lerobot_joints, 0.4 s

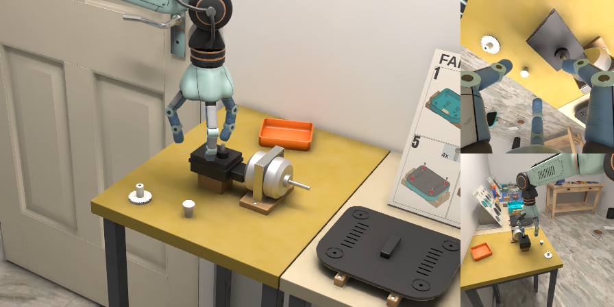R joints -46 46 57 -10 73 21, 445 448 973, 3 -6 -100, 88 47 0, 80, tips 0 -48 147, 41 24 147, -42 24 147. Torso joints 254. Camera 1320 -379 1650, -60 62 -50, 70 71 3
{"j1.pos": -46.2, "j2.pos": 45.7, "j3.pos": 56.6, "j4.pos": -10.4, "j5.pos": 73.0, "j6.pos": 21.2, "grip.pos": 56, "thumb_x.pos": 0.0, "thumb_y.pos": -47.7, "thumb_z.pos": 146.5, "index_x.pos": 41.4, "index_y.pos": 23.8, "index_z.pos": 146.7, "middle_x.pos": -41.8, "middle_y.pos": 24.2, "middle_z.pos": 146.6, "t1.pos": 253.9}

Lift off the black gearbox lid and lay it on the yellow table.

{"j1.pos": -48.4, "j2.pos": 50.4, "j3.pos": 51.6, "j4.pos": -7.2, "j5.pos": 72.5, "j6.pos": 35.0, "grip.pos": 56, "thumb_x.pos": 0.0, "thumb_y.pos": -47.9, "thumb_z.pos": 146.3, "index_x.pos": 41.3, "index_y.pos": 23.6, "index_z.pos": 146.3, "middle_x.pos": -41.9, "middle_y.pos": 24.4, "middle_z.pos": 146.5, "t1.pos": 253.9}
